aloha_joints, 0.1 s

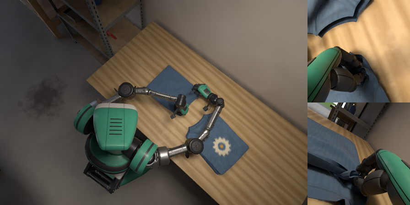R joints 97 47 -71 52 142 -72 -72, 690 -243 834, 7 50 -86, 36 80 49, 0, tips 15 44 122, 20 60 126, 3 58 126, -13 52 122, -28 53 109. L joints 121 -20 -89 54 96 -85 -13, 494 -209 841, 7 49 -87, -10 87 48, 0, tips 18 -48 121, 23 -61 126, 3 -58 125, -13 -53 122, -28 -55 109. Torso joints 91. Base. Camera 113 -263 2077, 26 17 -95, 55 -84 0
[2.120, -0.340, -1.550, 0.950, 1.672, -1.476, -0.228, 0.00, 0.018, -0.048, 0.121, 0.023, -0.061, 0.126, 0.003, -0.058, 0.125, -0.013, -0.053, 0.122, -0.028, -0.055, 0.109, 1.701, 0.828, -1.234, 0.913, 2.475, -1.262, -1.256, 0.00, 0.015, 0.044, 0.122, 0.020, 0.060, 0.126, 0.003, 0.058, 0.126, -0.013, 0.052, 0.122, -0.028, 0.053, 0.109, 0.091, 0.000, 0.000, 0.000]

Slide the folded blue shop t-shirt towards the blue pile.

[2.119, -0.337, -1.544, 0.952, 1.673, -1.470, -0.228, 0.04, 0.015, -0.035, 0.124, 0.021, -0.059, 0.125, 0.004, -0.059, 0.125, -0.013, -0.059, 0.122, -0.028, -0.061, 0.109, 1.704, 0.830, -1.234, 0.913, 2.470, -1.263, -1.255, 0.03, 0.015, 0.036, 0.124, 0.021, 0.058, 0.125, 0.004, 0.058, 0.125, -0.013, 0.058, 0.122, -0.028, 0.059, 0.109, 0.091, 0.000, 0.000, 0.000]
